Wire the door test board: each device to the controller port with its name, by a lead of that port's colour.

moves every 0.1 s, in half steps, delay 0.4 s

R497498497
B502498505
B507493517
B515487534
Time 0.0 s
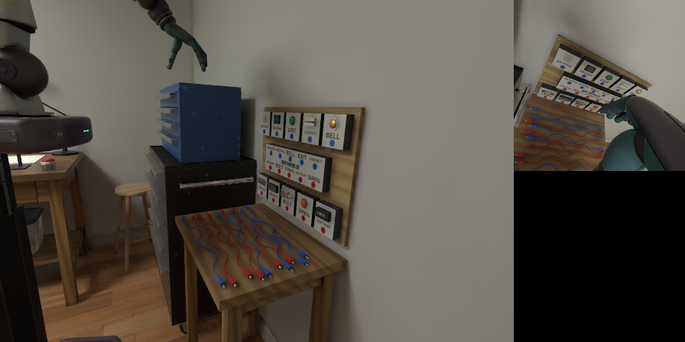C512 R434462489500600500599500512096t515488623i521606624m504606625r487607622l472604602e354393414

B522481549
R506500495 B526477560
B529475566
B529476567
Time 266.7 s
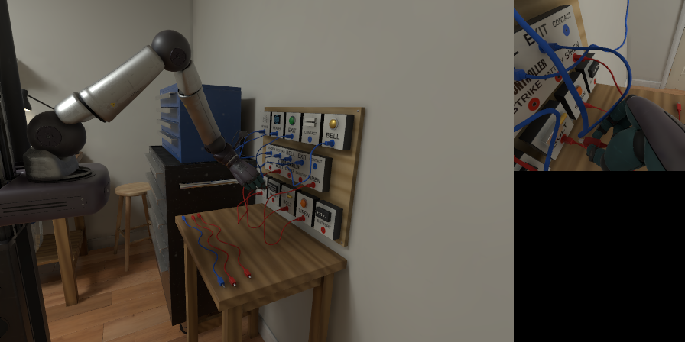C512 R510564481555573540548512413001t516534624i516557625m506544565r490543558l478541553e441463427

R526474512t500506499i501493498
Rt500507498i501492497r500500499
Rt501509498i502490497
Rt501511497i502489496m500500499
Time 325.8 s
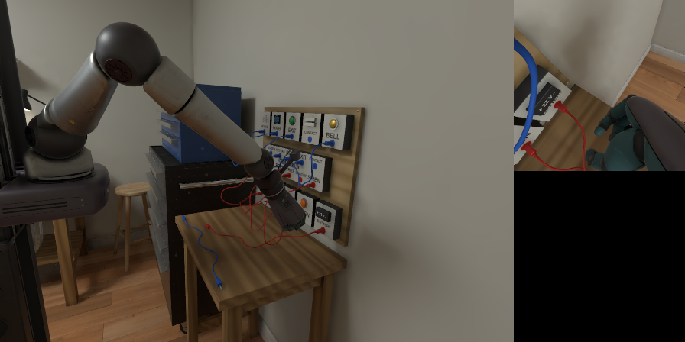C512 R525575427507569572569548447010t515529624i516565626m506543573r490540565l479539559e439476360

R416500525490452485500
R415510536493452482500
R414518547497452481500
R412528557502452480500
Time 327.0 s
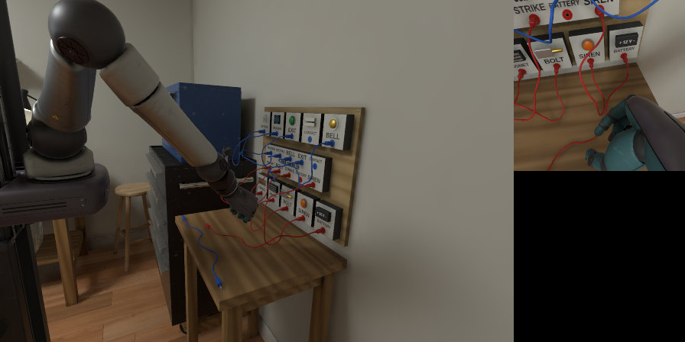C512 R487579440478579558597522507010t515529624i516565626m507543574r490540566l479539559e433473354

R415558591521458487500
R418560589518460490500
R429558580515466493500
R441554566510472494500
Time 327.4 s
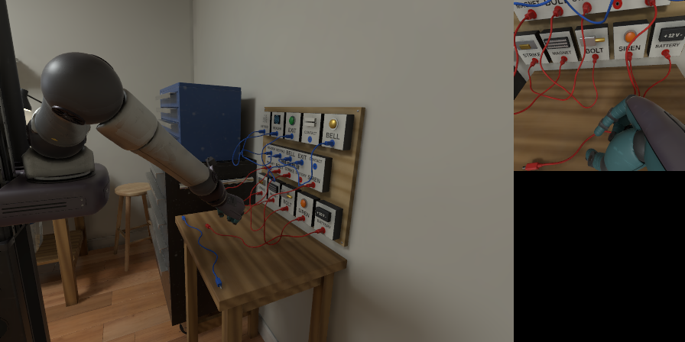C512 R473587454470574560594512533010t515529624i516565626m507543574r490540566l479539559e437501344

R455550552507482496500
R467540536505490496500
R480526520
hold
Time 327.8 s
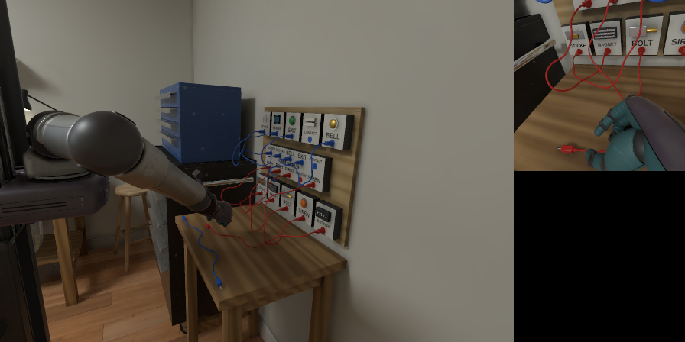C512 R460597468460570559585503553010t515529624i516565626m507543574r490540566l479539559e443518348

hold
hold
hold
R500508521500494500500
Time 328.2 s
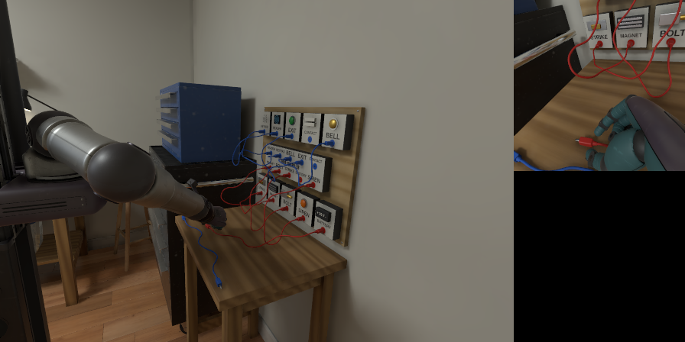C512 R455603474458569559581500558010t515529624i516565626m507543574r490540566l479539559e444527350

R498516541500492500500
R498526541500492500500
R497530527
R495526510
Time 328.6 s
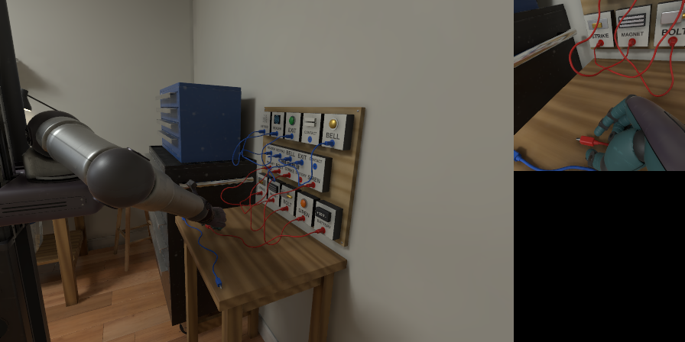C512 R455604475458569558581500559010t515529624i516565626m507543574r490540566l479539559e444527350

R495520504
R496512501
hold
hold
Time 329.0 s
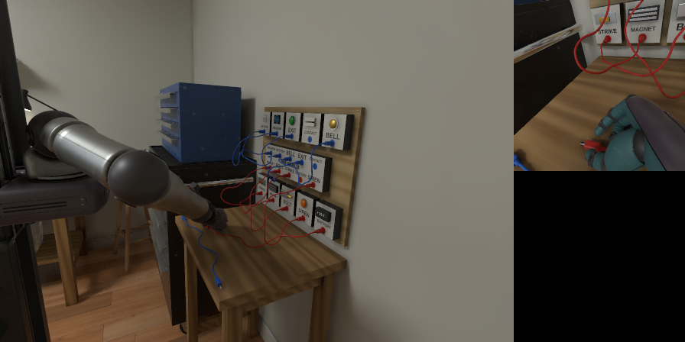C512 R455608480456569557579500562010t515529624i516565626m507543574r490540566l479539559e448530356

hold
Rt499499500
Rt499504500i500495500
hold
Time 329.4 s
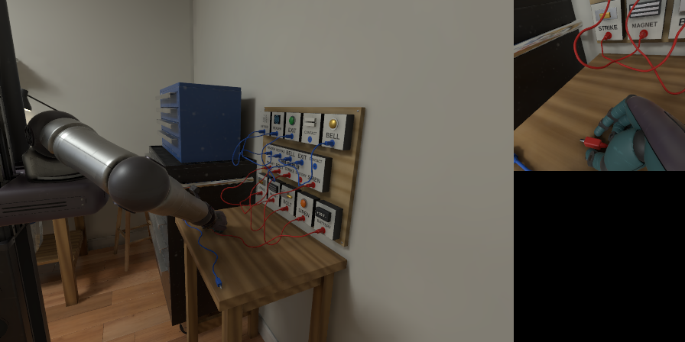C512 R455609480456569557579500562010t516529624i516565626m507543574r490540566l479539559e448532356

Ri500494500
Rt499504500i500494500
Rt499504500i500494500
Rt499504500i501493500
R499502498t500502499i501495498
Rt500507497i502491496m500500499r500500499l500500499
